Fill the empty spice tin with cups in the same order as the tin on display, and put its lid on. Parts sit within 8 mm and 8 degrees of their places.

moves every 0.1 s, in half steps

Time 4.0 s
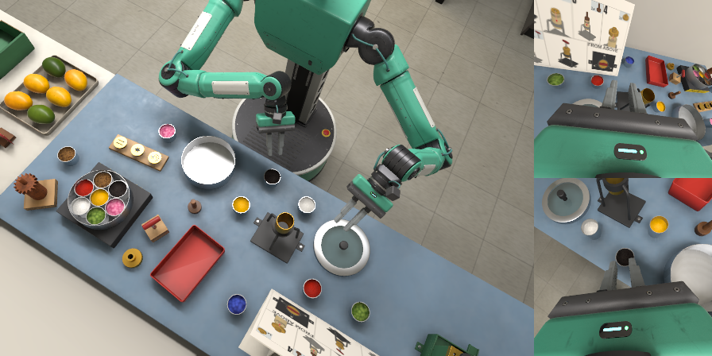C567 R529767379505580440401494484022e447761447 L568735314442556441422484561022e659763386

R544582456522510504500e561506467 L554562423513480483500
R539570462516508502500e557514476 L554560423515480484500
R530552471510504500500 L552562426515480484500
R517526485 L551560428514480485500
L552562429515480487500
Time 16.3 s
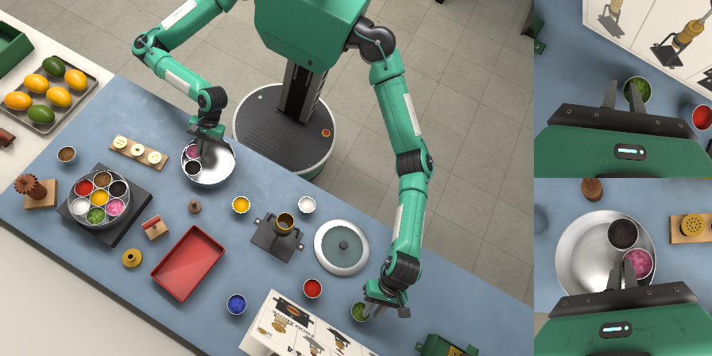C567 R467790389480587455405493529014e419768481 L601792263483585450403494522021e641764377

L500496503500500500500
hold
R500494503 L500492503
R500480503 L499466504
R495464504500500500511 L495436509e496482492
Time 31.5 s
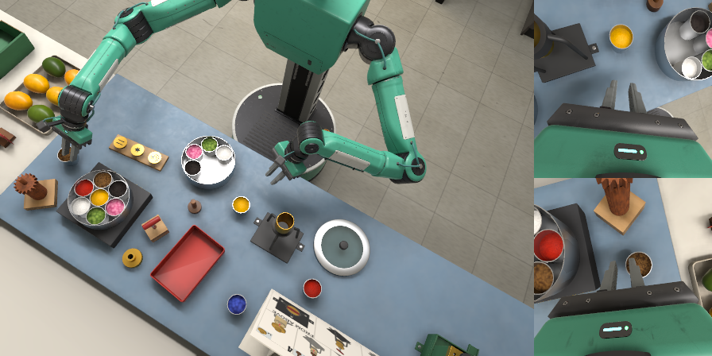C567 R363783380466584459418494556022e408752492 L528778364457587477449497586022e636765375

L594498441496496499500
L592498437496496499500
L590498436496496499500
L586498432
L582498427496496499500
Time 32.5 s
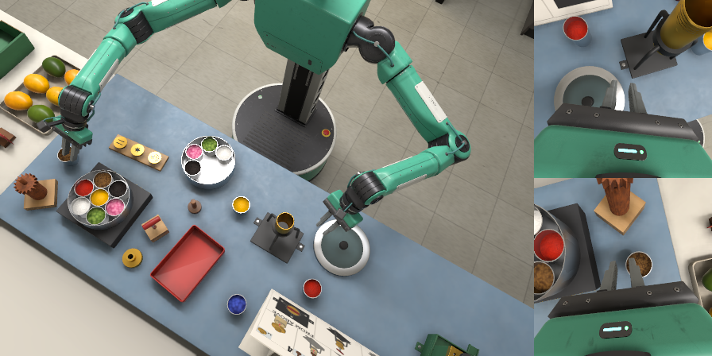C567 R364782380466584459418494556022e408752492 L565779322459586470444503583022e667752387

L494508394496496499500
L480508396
L469510397496498499500
L460510401496498499500
L461510414
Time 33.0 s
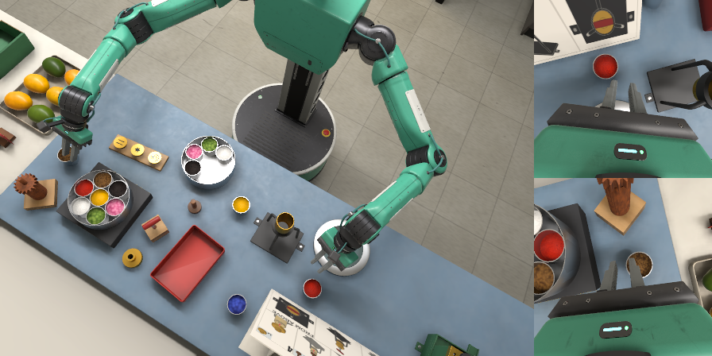C567 R364782380466584459418494556022e408752492 L559782295461586467443505582022e649757377

L464506432498498499500
L475502458
L486498482497498500500
hold
hold
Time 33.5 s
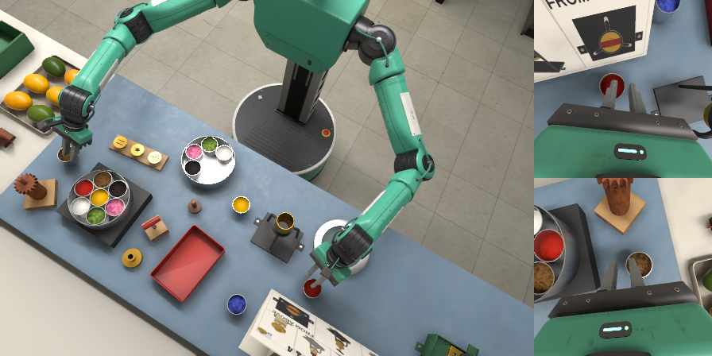C567 R364782380466584459418494556022e408752492 L555783287461585466442506581022e638757373

hold
L496516502
L492532501
L493540502
L496532502
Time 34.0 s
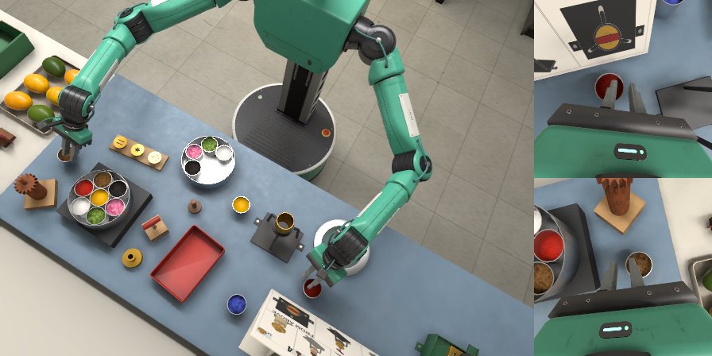C567 R363783380466585459418494556022e408752492 L553790287461586466442506581022e637759373

L500518503
hold
L502498501
L500498503498500499478
hold
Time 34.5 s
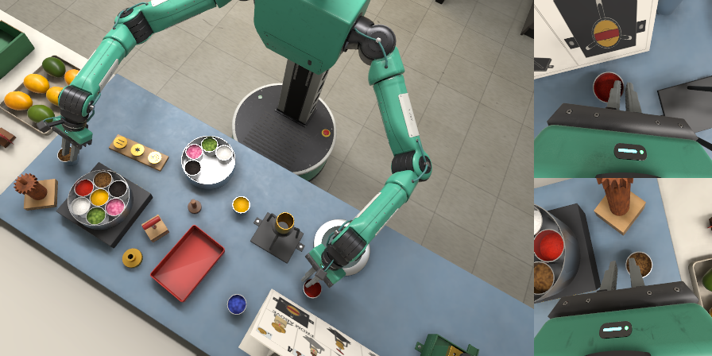C567 R364782380466584459418494556022e408752492 L553792287461585465442507581004e638760374

hold
hold
L502492501
L502468501
L498438503
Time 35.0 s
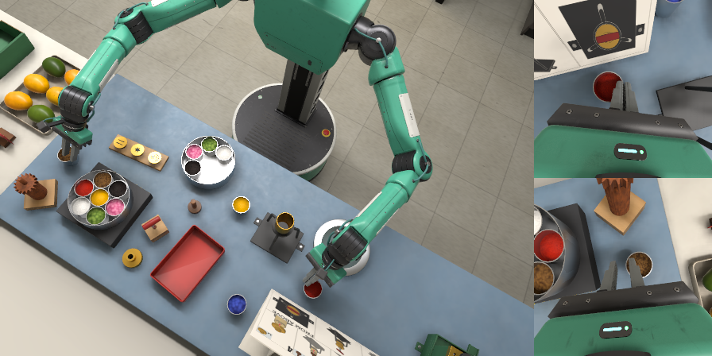C567 R364783380466585459418494556022e408752492 L553788287462585465442507581003e638759373

L484414508500498500500
L469402514
L447406522500496500500
L430418529499496502500
L416434533499494502500
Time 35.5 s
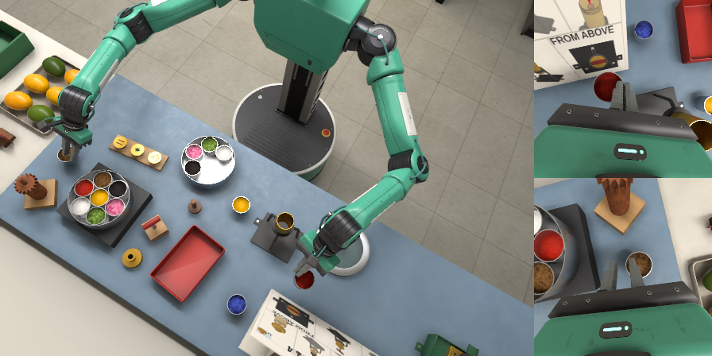C567 R363783380466584459418494556022e408752492 L541766291462585464439507579003e630751369

L412442535500494500500
L410452544500494500500
L413458554500494500500
L417468565500492500500
L420472570500492500500
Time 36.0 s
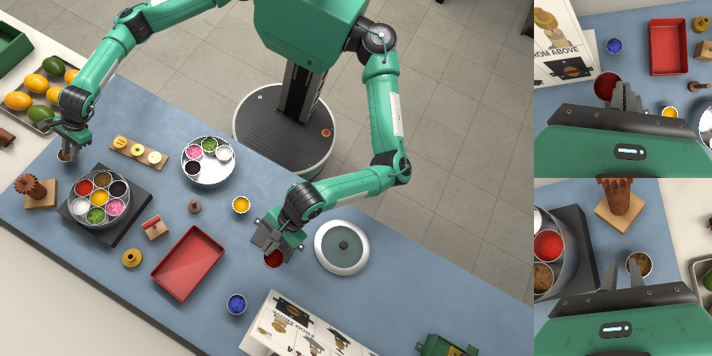C567 R363783380466584459418494556022e408752492 L518755305465585461434507575003e614747365

L423482577500492500500e437506499
L425488581500492500500
L429494584500492500500
L434496588500492500500
L440504593502492501500
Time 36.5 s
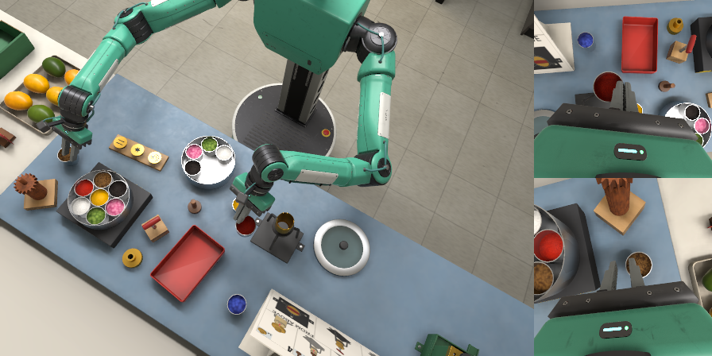C567 R363783380466584459418494556022e408752492 L498753326468585459429507570003e599748365

L445510594502492501500
L451520596500494500500
L455524597500494500500
L464530599500492500500e459514511
L470536598500492500500e471498505
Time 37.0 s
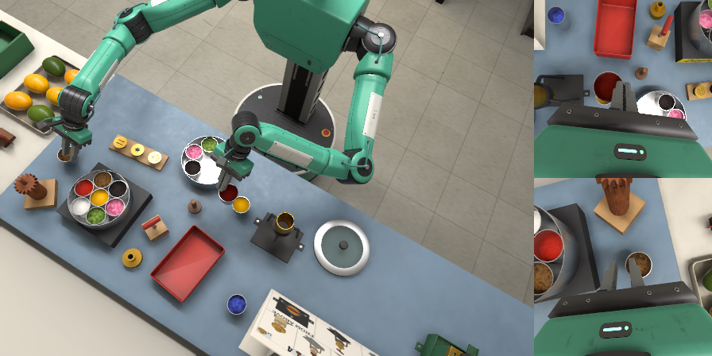C567 R363783380466585459418494556022e408752492 L486759352471585456424507564003e587751367

L475542597500494500500e476486502
L480544598502494501500e474494505
L485548597e474492505
L490550594501496498500e475488503
L496542578e478484503
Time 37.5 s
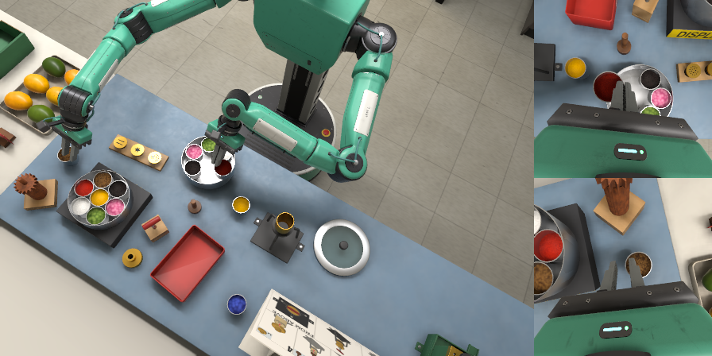C567 R363783380466584459418494556022e408752492 L481772377473585455421507561003e581748368

L497534559500498500500e481496505
L501518531
hold
hold
hold
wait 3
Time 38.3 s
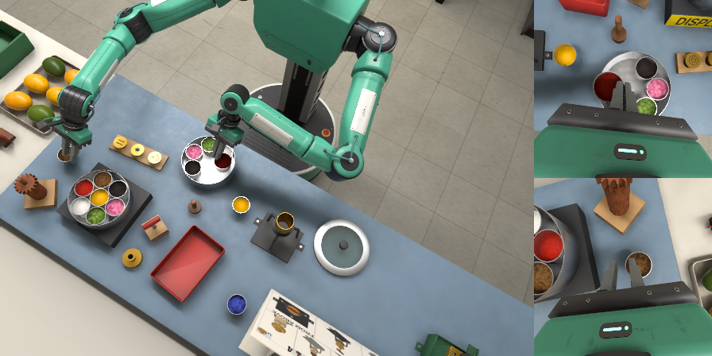C567 R363783380466584459418494556022e408752492 L481776382473585455420507560003e579748369

L506498499
hold
L503498500
hold
hold
L503518502
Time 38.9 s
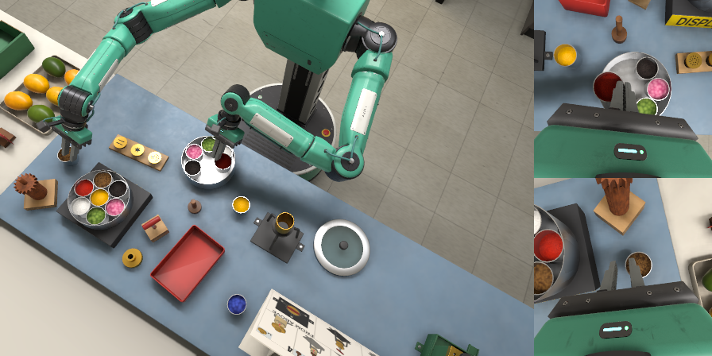C567 R363783380466584459418494556022e408752492 L481776382473585455420507560003e579748369

L503538502502498501500
L503550500
L503548500
L502542501
L503532500
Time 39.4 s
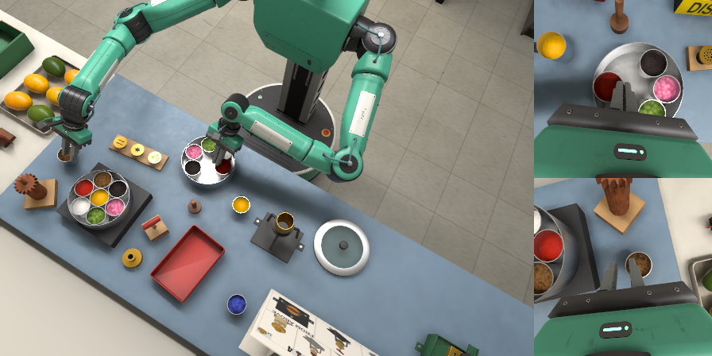C567 R363783380466584459418494556022e408752492 L481787382473585455420506560003e581754370

L503518500
L503506500500500500510
L503500502500500500508
hold
hold
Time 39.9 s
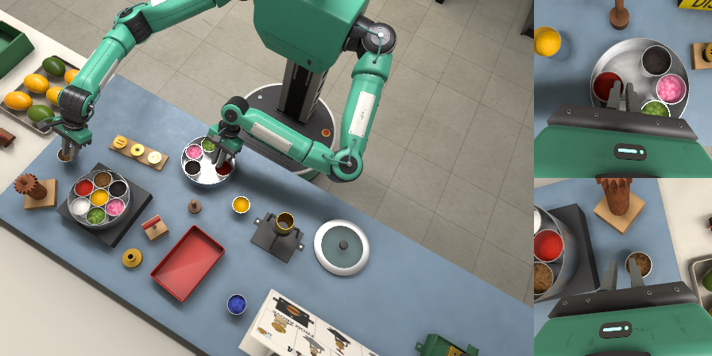C567 R363783380466584459418494556022e408752492 L481790382473585456420506560011e581756370

L503496500
L503480500
L505464496500500500511
L515448481500496500500
L531444461502492501500
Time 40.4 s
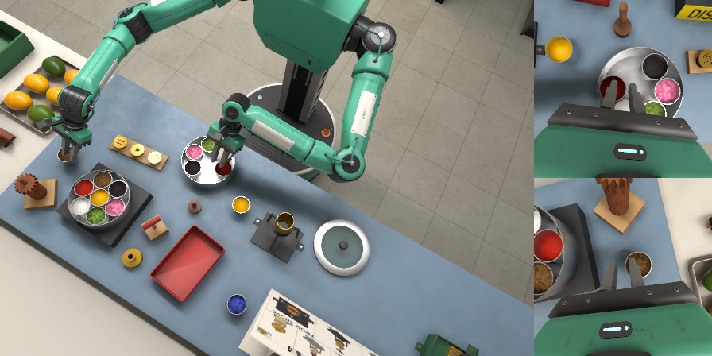C567 R363783380466584459418494556022e408752492 L482784380474586455419506559022e581753369

L549458437504484505500
L560482420505476509500
L566500412505470509500
L567508410505470509500
L566512412505472509500
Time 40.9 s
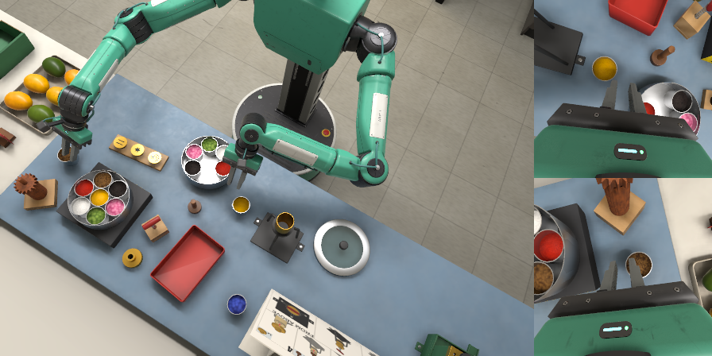C567 R363783380466584459418494556022e408752492 L498780358478586454408497538022e598752366

L562518417504474508500
L551516431502482504500
L538512448500490503500
L522506472
hold
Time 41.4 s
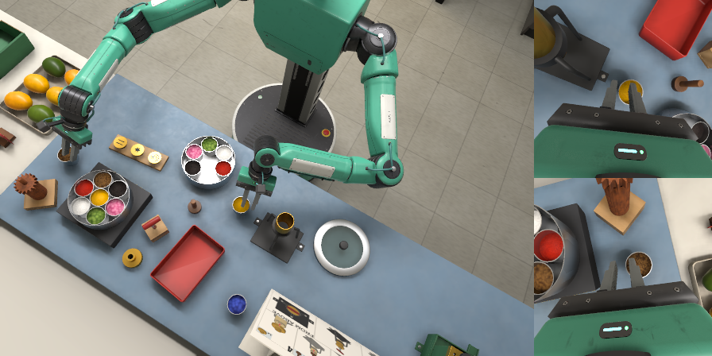C567 R363783380466584459418494556022e408752492 L508784344481586453404493527022e611753366

hold
hold
hold
L505512504
L508528506
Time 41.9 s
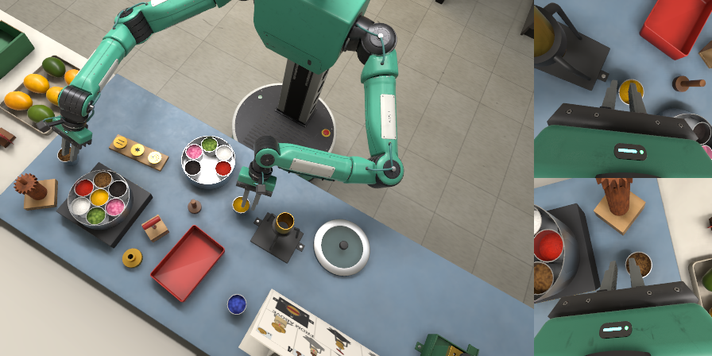C567 R363783380466584459418494556022e408752492 L508786344481586453404494527022e611754366

L508536506
L506530505
L503518502
hold
L502502501
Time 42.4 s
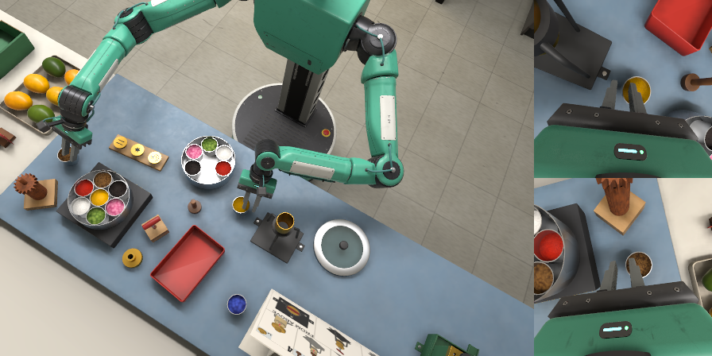C567 R363783380466584459418494556022e408752492 L509791345481586453404493527022e612757368

L502500501501500498478
hold
hold
hold
L502492501
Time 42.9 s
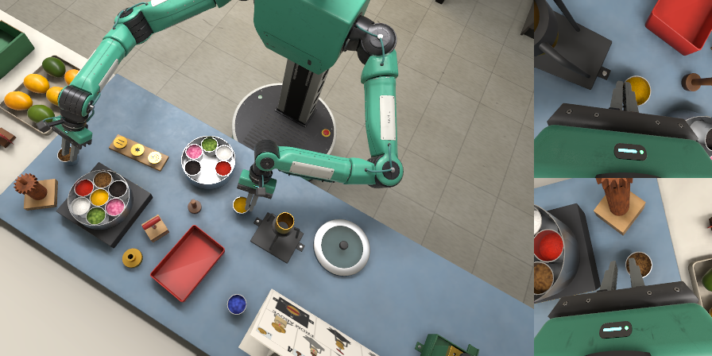C567 R363783380466584459418494556022e408752492 L509791345481586453404494527003e612757367

L502468501
L499440504499502502500
L490422513499512502500
L481422521500522500500
L472440529500532500500e485466491
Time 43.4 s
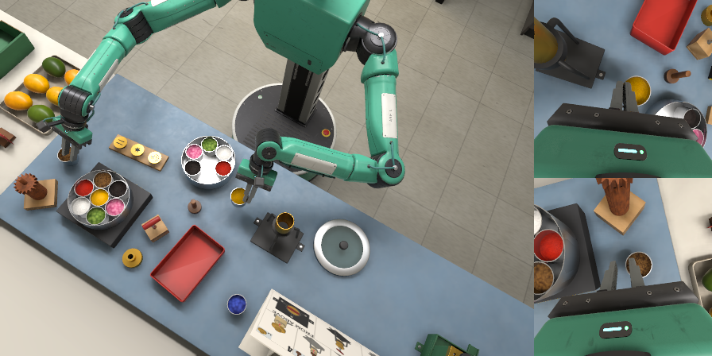C567 R363782380466584459418494556022e408752492 L507777347477586455407494535003e610751366

L466462534500536500500
L465480536500538500500
L463490537500538500500
L466498537499538502500
L466500537500540503500
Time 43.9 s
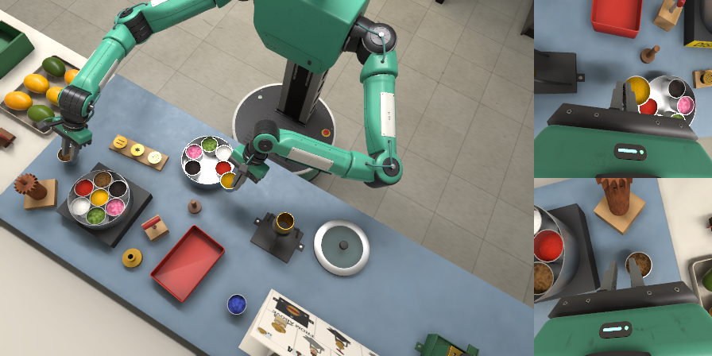C567 R363783380466584459418494556022e408752492 L496772357462586466426494567003e607748365

L467500535502540501500
L467500535500538500500
L467500535500538500500
L467502535500538500500
L466502537500538500500
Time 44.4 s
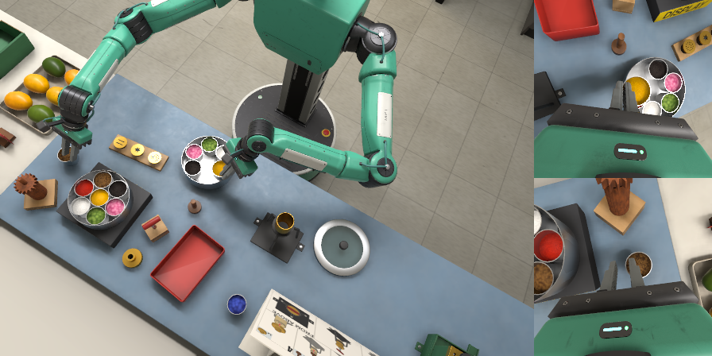C567 R363783380466584459418494556022e408752492 L487773366453586481454494589003e603749365

L467502540500538500500
L465502541502538501500
L462504546502538501500
L460506545499530502500
L463506542499520502500
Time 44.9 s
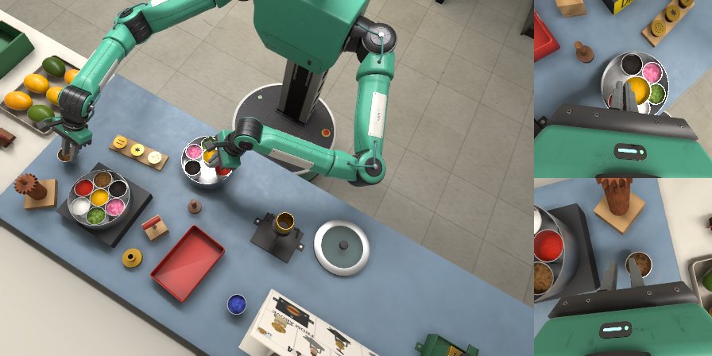C567 R363783380466584459418494556022e408752492 L478775376450586496482494598003e595750366

L476502527
hold
L503496500500500500500
hold
hold
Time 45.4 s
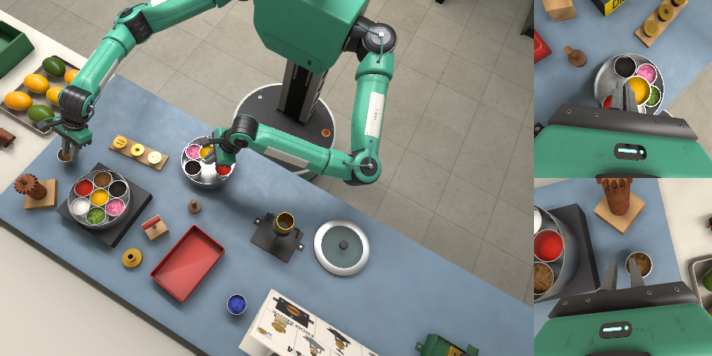C567 R363783380466584459418494556022e408752492 L474775379450586498486494599003e592750366

R502508504 L502520504
R501518506 L501542506502500501500
R501522506502502501500 L502556504
R499518504 L503554500
R502518504 L503546500
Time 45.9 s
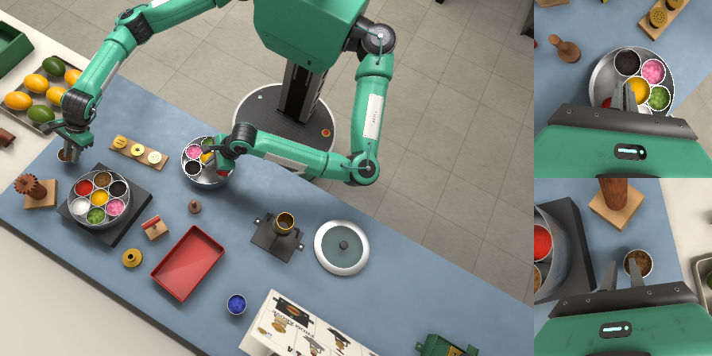C567 R363787381465585460418493557022e408754492 L474787379449586499486493599003e593756368

R503518502 L503536502
R503510502 L503520502
R502502501
L503502500
R503498500
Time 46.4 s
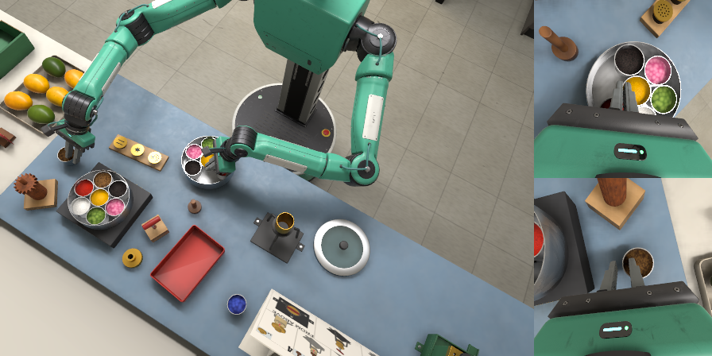C567 R363790381465585460418493557022e408755493 L474790379449586499486493599003e594758368

hold
R503496500500500500478 L502502501500500500510
L502502501500500500508
hold
hold
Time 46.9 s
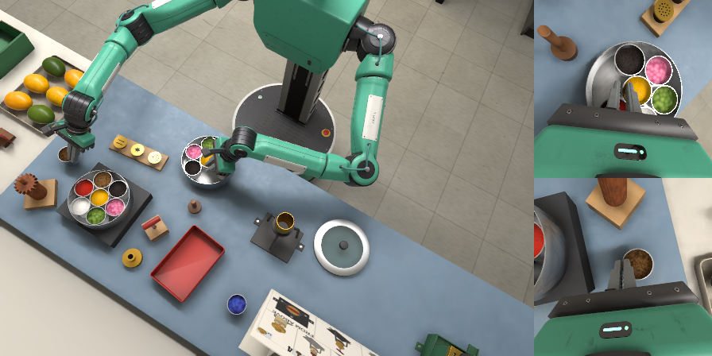C567 R363790381465585460418493557003e408755493 L474791379449586499486493599011e594759369

R503492502 L504494501
R504468501 L504480501
R507438501 L507464501500500500540
R527416498500498500500 L525448494500498500540
R549412495500494500500 L549442482498494499531
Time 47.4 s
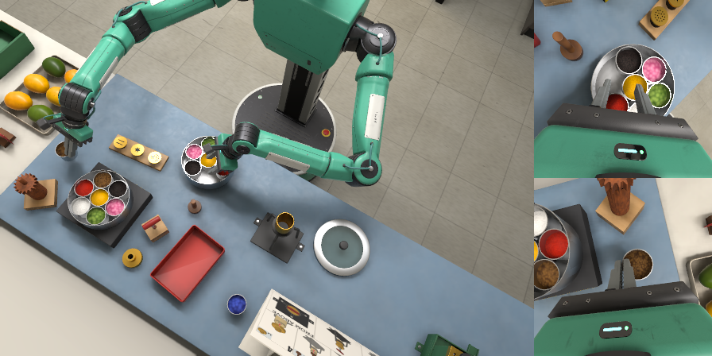C567 R365780381466585459418494557003e407751492 L476785379449586499485493599045e595756367

R579426493500492500500 L575454472498486499500
R599450490500492500500 L595476465500480500500
R611472487502492501500 L603490461499476502500
R614484487502490501500 L605498460498472499500
R614488487500488500500 L605500460498470499500e595488508
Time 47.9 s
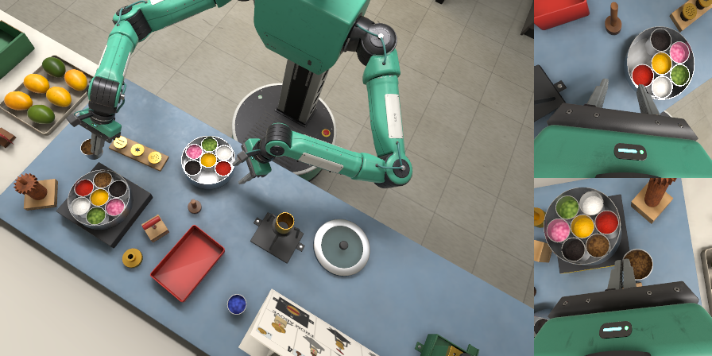C567 R392768378469585457413493549003e407749491 L502778369451586487465494593054e617752366

R613490489498488499500 L603500459498470499500
R614492487500488500500 L602500457498470499500
R614496487500488500500 L601502454498468499500
R614500487500486500500 L600504449498466499500
R614504487501486498500 L599502448500466497500
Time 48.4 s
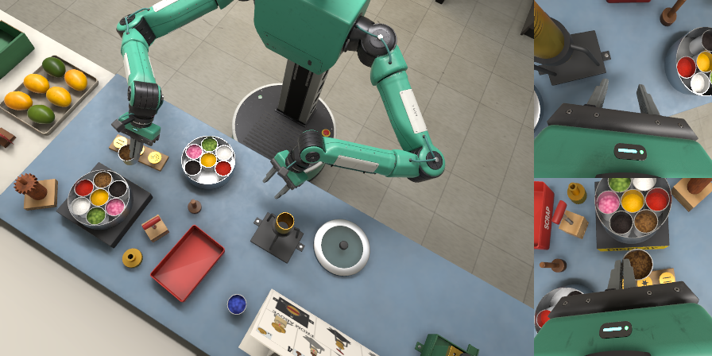C567 R422767374474584453408493539003e410752485 L528779356458586472439496579054e641749372

R613504489501488498500 L597504446500466497500
R611506487500488500500 L597504444498466499500
R611508487500488500500 L595506442498466499500e565478530
R613510489500488500500 L594506441500466497500
R610512489500488500500 L592506437500468497500
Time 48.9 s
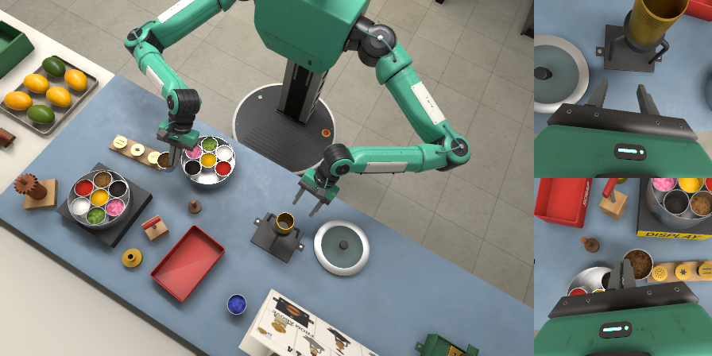C567 R452770370479585451404493528003e418755474 L554781340470587460418497557054e660744380

R610516489498490499500 L590506436498468499500
R608516488498492499500 L590506436497470498500
R606516491500492500500 L587508436500472497500
R587512492500494500500 L585508437500476497500
R566508496 L582506440498480499500
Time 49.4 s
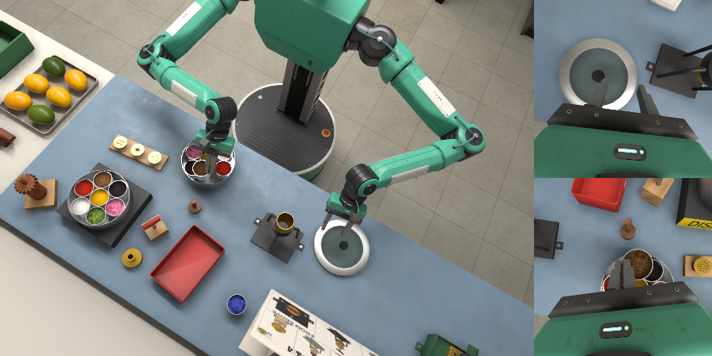C567 R478774367483585450403493522003e428758461 L577784323482587454406499535054e671741387

R536504500 L569504450498486499500
R512500501500498500500 L551502464498492499500
L526500480498496499500
L509498495
hold
hold
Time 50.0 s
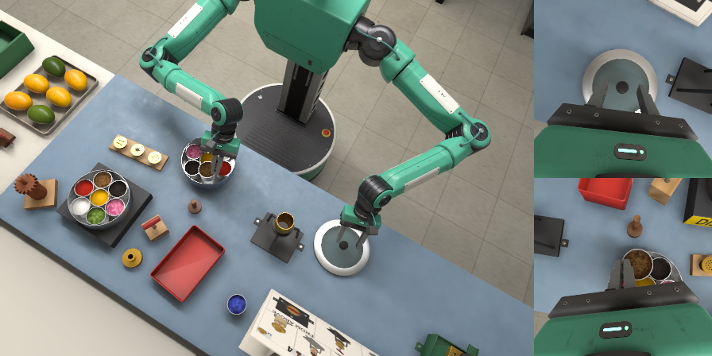C567 R481775367483585450403493521003e431759459 L586785316485587452405500530054e675739391

hold
hold
L496498505
R498498503
hold
L498496503
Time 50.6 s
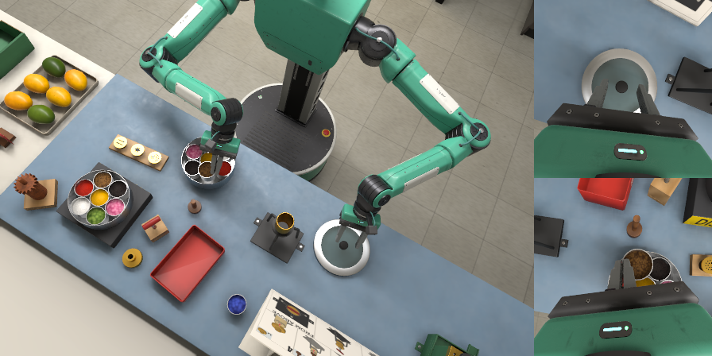C567 R481775367483585450403493521003e431759459 L586785316485587452405500530054e675739391

R499498504
hold
R499508504 L500504500
R496528505498500499500 L500518497
R495544506 L500528497
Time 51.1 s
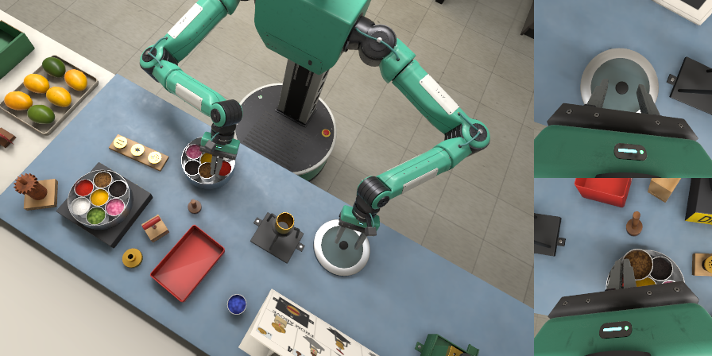C567 R480779367483585449403494521003e430761461 L586788315485587452405500530054e674739390

R496550505 L500530497
R500544503 L500528500e495502496
R502538501 L500528500
R499524502 L500518500
R498512503 L499510502
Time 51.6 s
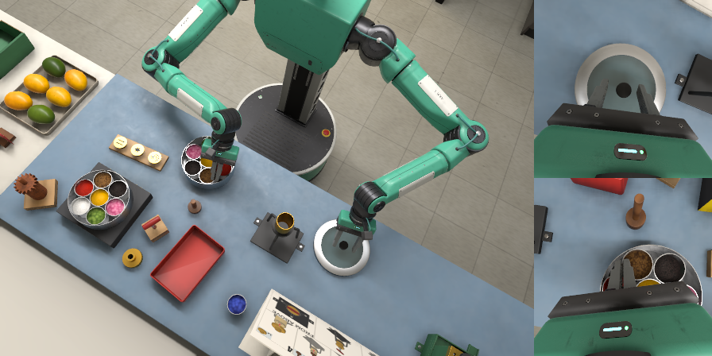C567 R480789367483585449402494521003e430766464 L586795315485587452405500530054e674740390

hold
hold
R500498503500500500510 L500496503500498500460
R499498502500500500505 L499496502500498500460
L498498503499500502460
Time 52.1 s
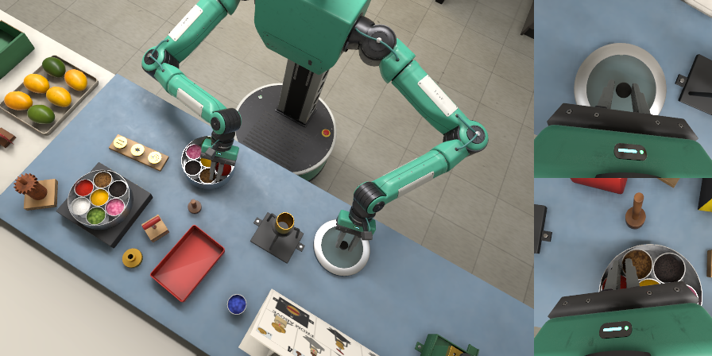C567 R480789367483585449402494521011e430766464 L586795315486587452404500529031e674741390

L499498502500500500469
R500494503 L500494503500500500500
R500482503 L500468503
R498464503500500500540 L499436507
R477442507498502499540 L497406518500502500500
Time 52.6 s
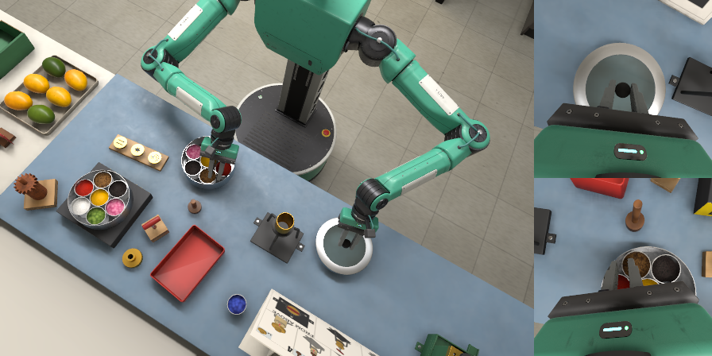C567 R480784367484585449402494521029e430764463 L586787315485587452404500529027e674739390

R450432512500502497540 L494394531500506500500
R419442516500504497530 L489392547498508499500
R401458517500506497500 L485400562498510499500
R390470518500508497500 L480412571500510500500
R388474520501508496500 L477418578500512500500
